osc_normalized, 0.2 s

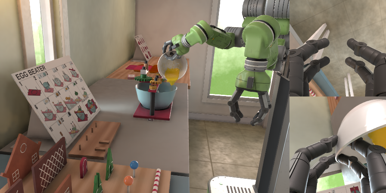R 525 61 1102, 56 -69 -45, -45 19 -87, 0, tips 19 -3 145, 18 11 145, -18 7 144, -18 -6 146. L 243 555 984, 0 0 -100, -91 41 0, 29, tips 19 22 147, 18 -22 147, -18 -22 147, -18 22 146. Base. Camera 451 1302 1269, 14 -94 -31, -99 -16 3

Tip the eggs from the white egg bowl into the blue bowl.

[-0.017, 0.078, -0.001, -0.164, -0.037, 0.076, 1.00, 0.000, 0.000, 0.000, 0.000, 0.000, 0.000, 0.006, 0.005, 0.008, 0.006, 0.005, -0.006, 0.000, 0.000, 0.000, 0.000, 0.000, 0.000, 0.55, 0.000, 0.000, 0.000, 0.000, 0.000, 0.000, 0.000, 0.000, 0.000, 0.000, 0.000, 0.000, 0.000, 0.000, 0.000]
